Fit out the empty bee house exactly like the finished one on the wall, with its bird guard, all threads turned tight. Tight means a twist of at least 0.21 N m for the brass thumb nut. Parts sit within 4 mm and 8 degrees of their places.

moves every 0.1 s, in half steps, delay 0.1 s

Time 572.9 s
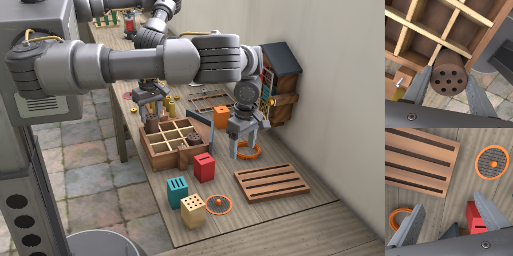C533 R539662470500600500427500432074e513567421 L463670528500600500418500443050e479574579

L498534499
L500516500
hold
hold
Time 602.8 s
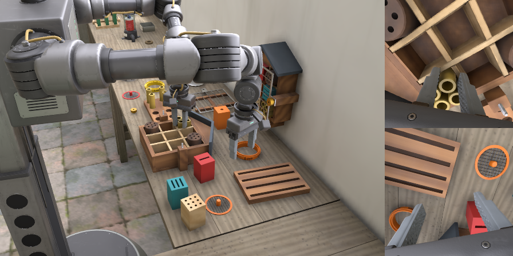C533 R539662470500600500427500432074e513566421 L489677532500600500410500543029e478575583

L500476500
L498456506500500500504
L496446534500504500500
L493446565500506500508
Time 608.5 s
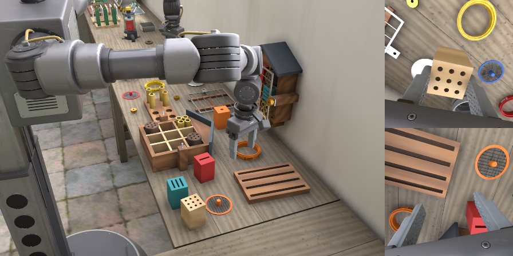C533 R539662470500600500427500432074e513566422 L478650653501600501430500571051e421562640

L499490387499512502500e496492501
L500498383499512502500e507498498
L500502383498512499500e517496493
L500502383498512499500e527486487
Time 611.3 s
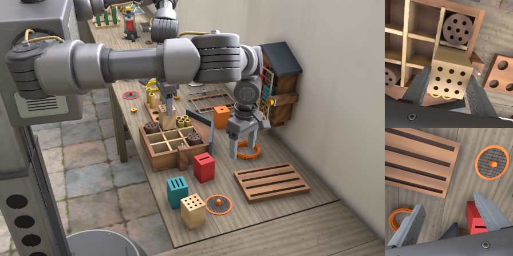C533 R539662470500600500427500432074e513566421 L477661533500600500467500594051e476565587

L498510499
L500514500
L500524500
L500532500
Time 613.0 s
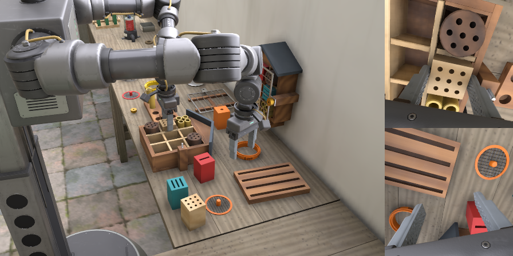C533 R539662470500600500427500432074e513566422 L477677533500600500467500594056e477578586

Re500502500 L497454511500502500500e496456513
L488440532500508500500e485442535
L480450559500514500497e471452560
L471474581499520502500e459472582
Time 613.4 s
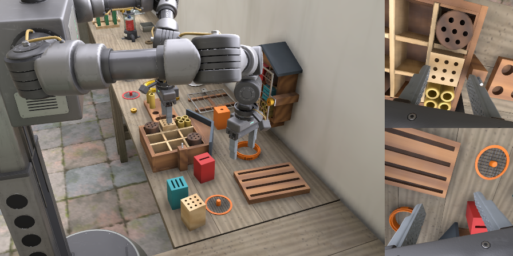C533 R539662470500600500427500432074e513567421 L476666537501600500470500596056e474568593

R499498502 L467494597499524502500
L466500598500524500500
L464502598500524500496
L465500596502524501500
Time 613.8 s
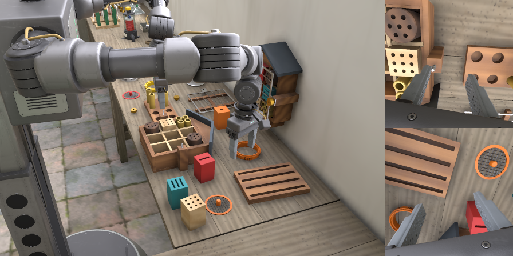C533 R539662470500600500427500432074e513566422 L469665558500600500487500599049e460567613

L465500594502524501500
L467500597500524500500
L467500597500524500495e402496575
L467500595500524500500e404496561
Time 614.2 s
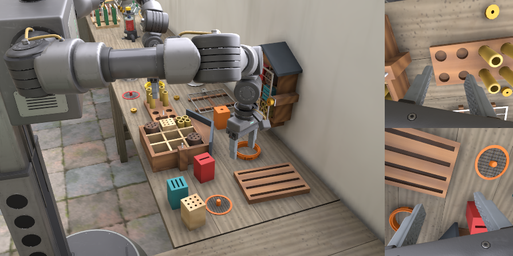C533 R539661470500600500427500432074e513566421 L462665578500600500505500600044e441567631

L474506574500520500500
L484514547502512501500
L492516525502506501500
L500508508
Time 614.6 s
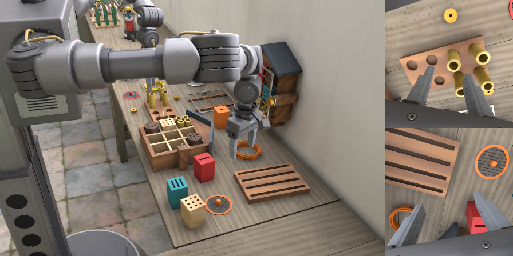C533 R539661470500600500427500432074e513567421 L457667592500600500517500599044e429568637

L499502502
hold
hold
hold
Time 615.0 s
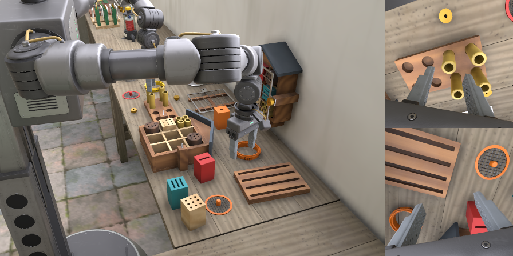C533 R539661470500600500427500432074e513567421 L457667593500600500517500598044e429568638

L500522500500502500492
L498544499
L498550499
L500544500
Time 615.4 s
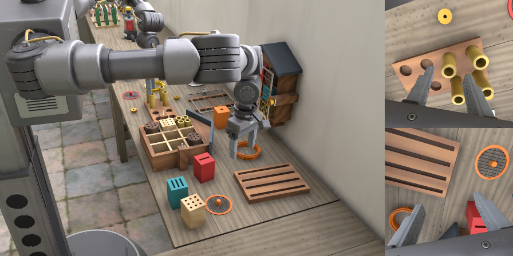C533 R539661470500600500427500432074e513567421 L456673593500600500518500598037e430573637

L500526500
hold
hold
hold
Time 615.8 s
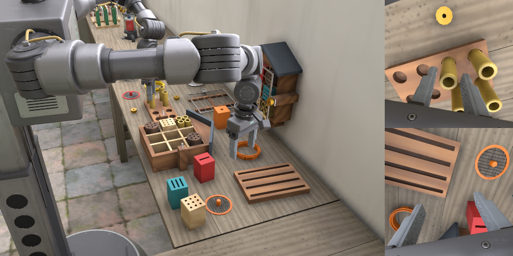C533 R539661470500600500427500432074e513567421 L456678593500600500518500598036e431576637

hold
L500500500500500500464
hold
hold
hold
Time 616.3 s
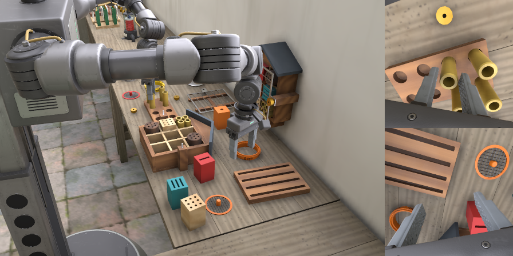C533 R539661470500600500427500432074e513567421 L456678593500600500518500598024e431576637

L500496500
L500478500
L500454500
L501422498e488444505
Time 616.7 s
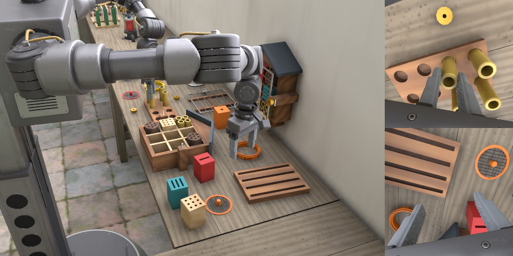C533 R539661470500600500427500432074e513567421 L456675593500600500518500598023e429573637

L501400496e487430502
L503394482500504500500e495428494
L507404462499510502500
L515438429501518502500
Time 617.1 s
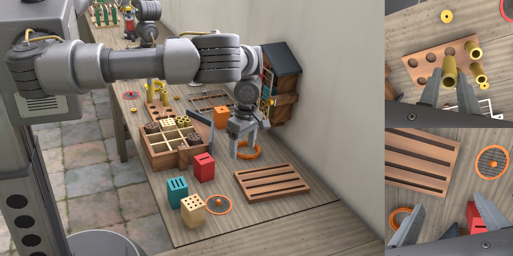C533 R539661470500600500427500432074e513567421 L457654590501600500520500598023e429558636

L522472400501524502500
L524494386499528502500
L524498384498528499500e607484409
L523500388498528499500e598486402
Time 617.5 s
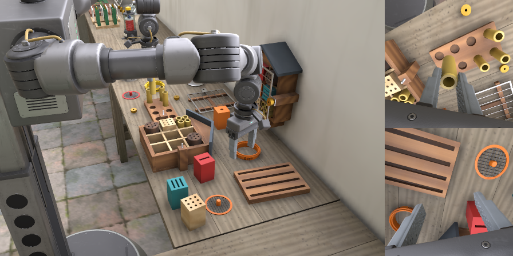C533 R539662470500600500427500432074e513566421 L461649569500600500537500593023e451553620

L521500387498528499500e590492395
L521500387498528499500e578494392
L523500388500528500500e569498387
L525498389500528500500e559500388
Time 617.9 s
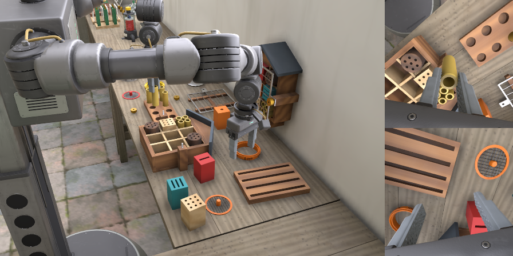C533 R539661470500600500427500432074e513567421 L466649545500600500556500583023e469552596

L523498388498528499500e547502391
L523500390498528499500e539502393
L521500389498528499500
L522504392500528500500
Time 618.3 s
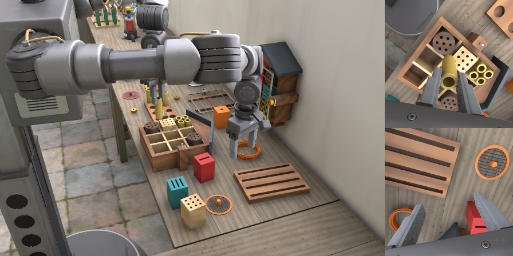C533 R539661470500600500427500432074e513566421 L471649521500600500572500569023e478552572

L520512399500526500500
L514532433498516499500
L508548467499508498500
L502550494
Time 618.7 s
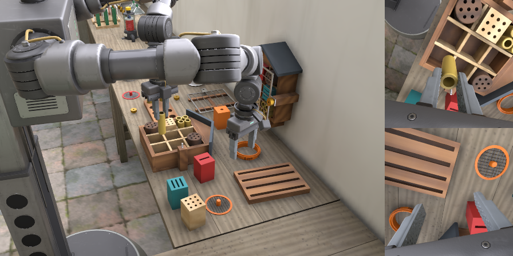C533 R539662470500600500427500432074e513567421 L475653503499600500582500557023e482558557

L499542502
L499526502
L500508500
hold
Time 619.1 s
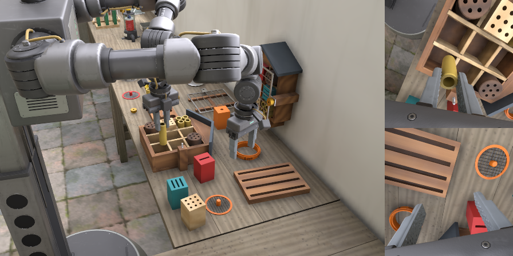C533 R539661470500600500427500432074e513566421 L475661503500600500582500557023e482563556

hold
hold
hold
L500510500
